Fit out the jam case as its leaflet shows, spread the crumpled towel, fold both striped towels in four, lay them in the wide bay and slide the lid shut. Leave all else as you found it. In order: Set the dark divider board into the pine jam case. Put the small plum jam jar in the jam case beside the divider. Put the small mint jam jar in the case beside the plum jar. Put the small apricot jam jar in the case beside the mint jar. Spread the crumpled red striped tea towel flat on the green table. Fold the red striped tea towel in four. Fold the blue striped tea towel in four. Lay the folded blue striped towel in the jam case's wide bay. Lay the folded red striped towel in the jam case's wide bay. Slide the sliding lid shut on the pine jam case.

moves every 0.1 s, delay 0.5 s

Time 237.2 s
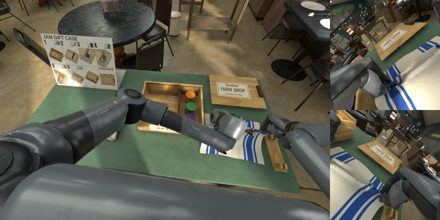C559 R618646315500600500513500599000t517533624i524548624m506548624r486542556e610586200 L563647323500600500487500401000t516466624i524450625m506452625r486458556e470585305 E508558

R502476525 L502476524
R501483517 L501484516
R501492508 L500492508501500500500
L500497502
hold
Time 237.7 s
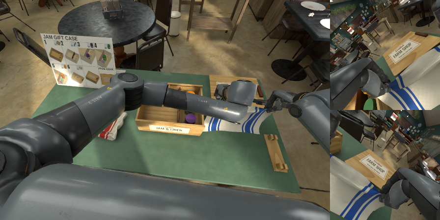C559 R620627334500600500512500599000t517533624i524548624m506548624r486542556e618582218 L565627342499600499488499401000t516466624i524450625m506452625r486458556e470575310 E508558

hold
hold
R498510491 L498511490
R497521481 L497522480
R496529472 L496529472e496515495
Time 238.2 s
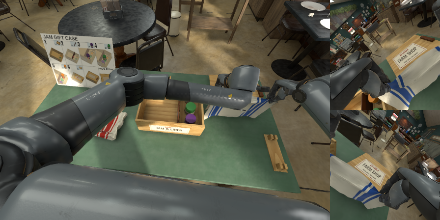C559 R620621341500600500511500599000t517533624i524548624m506548624r486542556e619581227 L565621348499600500489500401000t516466624i524450625m506452625r486458556e471571311 E508558

R496532468 L496532468e496515494
R496533465 L495534466e497517493
R496533464 L494532465
R495531463 L494530463
R495528462 L495528462499500500500
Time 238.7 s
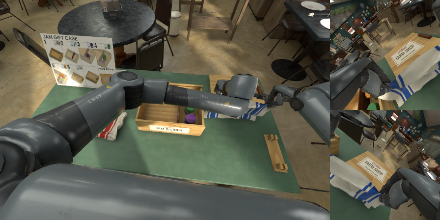C559 R620627335500600500511500599000t517533624i524548624m506548624r486542556e619582222 L564627342499600500489500401000t516466624i524450625m506452625r486458556e471573310 E508558

R495526461 L495527460e501515489
R494526460 L494526459e502514489
R495524459 L494523459e502515488
R495521460 L495521460e503515488
R495516467 L496516467e503511489
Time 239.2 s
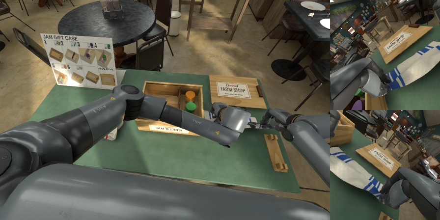C559 R618645317500600500511500599000t517533624i524548624m506548624r486542556e613585205 L562645324499600500489500401000t516466624i524450625m506452625r486458556e469583306 E508558

R497512476 L497511476e503508492
R498506488 L499506488
hold
hold
hold
